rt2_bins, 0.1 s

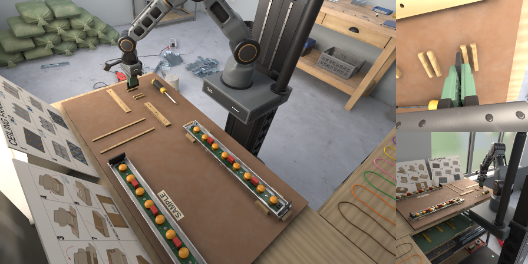R 462 -272 69, 1 0 -100, 0 -100 0, 4. Base. Camera 850 581 680, -50 -50 -71, -77 64 9

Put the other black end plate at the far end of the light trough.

0 124 147 132 128 128 128 255 128 128 128
